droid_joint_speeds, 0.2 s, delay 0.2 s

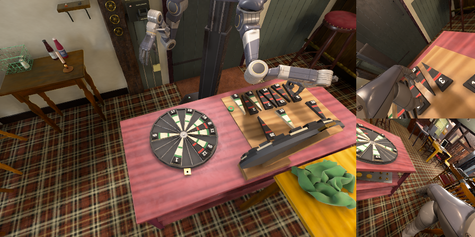R joints 91 21 -69 142 31 -107 4, 335 -266 184, 0 0 -100, 100 0 0, 96, tips 15 -12 123, 21 106 124, 4 106 125, -13 107 122, -28 104 102. L joints 37 67 83 70 -102 -101 106, 113 589 97, 0 -1 -100, 82 57 0, 36, tips 15 -21 124, 24 -72 126, 7 -72 125, -10 -40 66, -22 -39 60. Torso joints 601. Base. Camera 1085 384 887, -49 -31 -82, -50 87 -3

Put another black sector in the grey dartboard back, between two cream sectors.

[0.00, 0.00, 0.00, -0.01, 0.00, 0.00, 0.00, 0.00, 0.000, 0.000, 0.000, 0.000, 0.000, 0.000, 0.000, 0.000, 0.000, 0.000, 0.000, 0.000, 0.000, 0.000, 0.000, 0.55, 0.02, -0.01, -0.67, 0.07, -0.03, 0.44, 0.62, 0.000, 0.000, 0.000, 0.000, 0.000, 0.000, 0.000, 0.000, 0.000, 0.000, 0.000, 0.000, 0.000, 0.000, 0.000, 0.000, 0.000, 0.000, 0.00]
